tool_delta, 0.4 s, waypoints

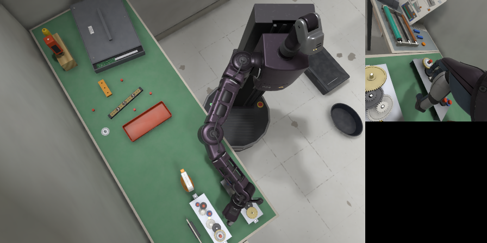R 213 1280 -90, 0 100 0, -42 0 -91, 38, tips 13 5 95, 13 74 96, 5 37 62, -8 34 55, -18 32 50. Base. Camera 2234, 0 97 25, 100 0 0

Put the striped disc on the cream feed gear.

R501500500500500500501t500499500i500500500m500500500r500500500l500500500 B496412530
